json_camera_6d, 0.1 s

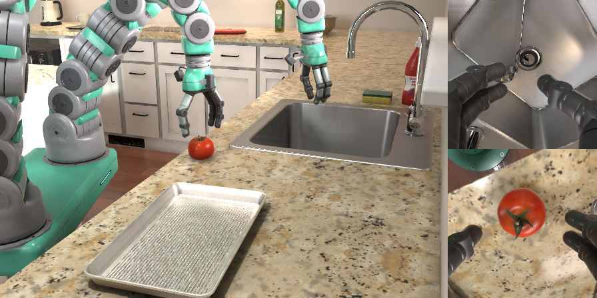R -58 -57 1238, 2 94 34, 67 -27 69, 82, tips 0 -49 146, 12 49 147, -12 49 147. L 251 -147 1383, 13 91 38, -38 -31 87, 29, tips 0 24 146, 12 -23 147, -12 -23 147. Camera 1360, -2 -94 -34
{"right": {"position": [-0.058, -0.057, 1.238], "rotation": [-0.743, -0.217, 0.633, 0.669, -0.266, 0.695], "gripper": 0.082, "thumb": [0.000, -0.049, 0.146], "index": [0.012, 0.049, 0.147], "middle": [-0.012, 0.049, 0.147]}, "left": {"position": [0.251, -0.147, 1.383], "rotation": [-0.916, 0.259, -0.307, -0.380, -0.311, 0.871], "gripper": 0.029, "thumb": [0.000, 0.024, 0.146], "index": [0.012, -0.023, 0.147], "middle": [-0.012, -0.023, 0.147]}}

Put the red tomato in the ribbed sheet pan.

{"right": {"position": [-0.057, -0.034, 1.246], "rotation": [-0.744, -0.216, 0.633, 0.668, -0.266, 0.694], "gripper": 0.079, "thumb": [0.000, -0.046, 0.146], "index": [0.012, 0.047, 0.147], "middle": [-0.012, 0.047, 0.147]}, "left": {"position": [0.252, -0.147, 1.383], "rotation": [-0.916, 0.260, -0.307, -0.380, -0.310, 0.871], "gripper": 0.029, "thumb": [0.000, 0.024, 0.146], "index": [0.012, -0.023, 0.147], "middle": [-0.012, -0.023, 0.147]}}
